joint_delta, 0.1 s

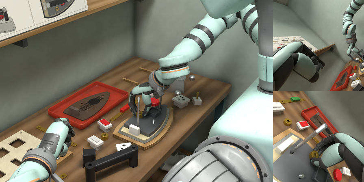R joints 105 73 -107 131 -156 69 -101, 483 -192 47, -1 1 -100, 100 3 -1, 13, tips 12 26 104, 20 53 105, 5 51 104. L joints 33 79 -35 125 13 24 47, 450 130 167, 33 -78 -53, -20 49 -85, 0, tips 18 -37 67, 15 -39 104, 5 -37 62. Torso joints 174. Base. Camera -43 596 650, 49 -72 -49, -82 -58 3

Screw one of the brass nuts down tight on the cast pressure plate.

R516404515473494749658487t503516494i499494498m500495498 L501499499499499501500500t500500500i500499501m500500500 B500500500
